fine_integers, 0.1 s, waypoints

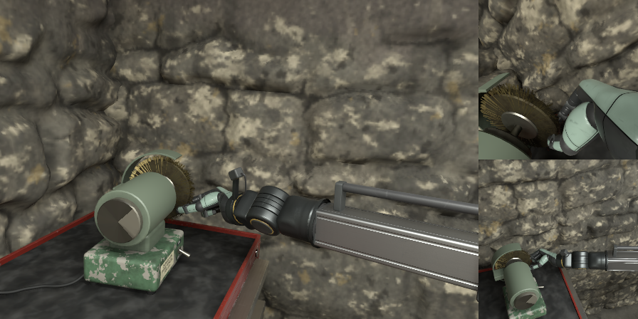R 423 906 1061, -9 94 -34, 100 9 0, 8, tips 15 29 124, 15 61 125, 7 44 63, -10 42 56. Camera -298 611 1344, 95 23 -21, 25 -96 7
42281,90586,106068,-13770,-15144,-9694,800,1458,2948,12431,1540,6106,12542,674,4390,6310,-1005,4198,5582

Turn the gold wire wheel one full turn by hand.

42088,92363,104561,-13423,-14749,-9960,0,1623,4261,12056,1745,4853,12163,664,4391,6299,-1001,4161,5652
